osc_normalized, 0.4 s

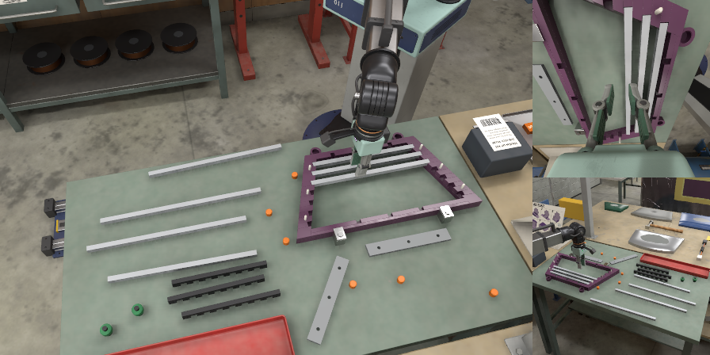R 555 334 87, 0 0 -100, -54 -84 0, 24. Base. Camera 1166 628 965, -40 -40 -82, -70 71 -1

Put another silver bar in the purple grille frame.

[0.549, -0.166, 0.000, 0.002, -0.001, -0.014, 0.50, 0.000, 0.000, 0.000]
